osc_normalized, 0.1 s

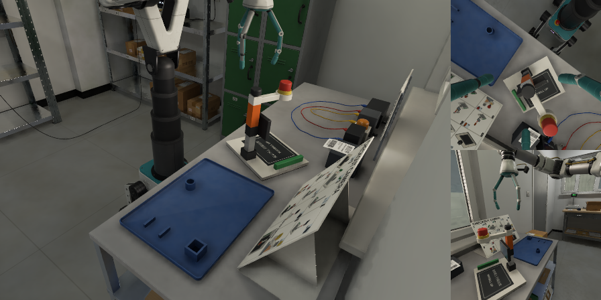R 492 -47 1133, 0 0 -100, -17 99 0, 119, tips 0 -66 200, 57 33 200, -57 33 200. Base. Camera 995 -804 1407, -50 65 -56, 77 64 6

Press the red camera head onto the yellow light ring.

done
